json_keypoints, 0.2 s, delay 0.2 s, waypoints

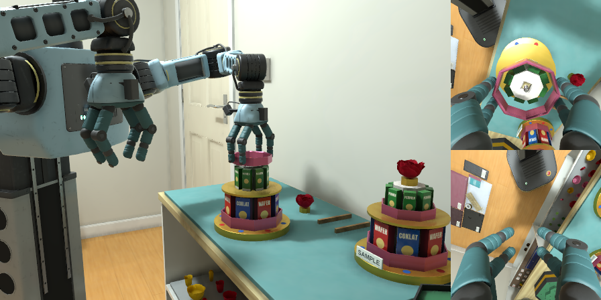R 326 -202 277, 0 0 -100, 36 93 0, 35, tips 19 -26 131, 19 25 131, -19 26 131, -19 -26 131. L 424 206 204, 0 0 -100, 38 92 0, 91, tips 18 54 131, 19 -53 131, -19 -53 131, -19 54 131. Base. Camera 724 -736 398, -36 92 -18, 93 36 -2
{"right": {"points": [325.9, -202.3, 397.1, 316.3, -227.6, 277.0, 336.1, -176.6, 277.1], "thumb": [18.5, -25.5, 130.9], "index": [18.6, 25.4, 130.6], "middle": [-18.6, 25.9, 131.3], "ring": [-18.6, -25.8, 131.3]}, "left": {"points": [423.7, 206.0, 324.0, 445.0, 256.9, 203.9, 402.4, 154.6, 204.1], "thumb": [18.4, 54.3, 131.4], "index": [18.6, -52.7, 131.1], "middle": [-18.6, -53.1, 131.1], "ring": [-18.6, 54.5, 131.4]}, "base": [0.0, 0.0, 0.000]}

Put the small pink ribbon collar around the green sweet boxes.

{"right": {"points": [325.2, -202.9, 397.0, 316.5, -227.7, 276.7, 336.3, -177.1, 277.2], "thumb": [18.5, -24.0, 130.7], "index": [18.6, 25.4, 131.1], "middle": [-18.6, 25.6, 131.4], "ring": [-18.6, -24.8, 130.8]}, "left": {"points": [424.6, 206.7, 317.9, 445.7, 256.9, 197.7, 403.7, 155.8, 198.0], "thumb": [18.4, 54.6, 131.4], "index": [18.6, -51.8, 131.3], "middle": [-18.6, -52.9, 131.3], "ring": [-18.6, 53.8, 131.5]}}
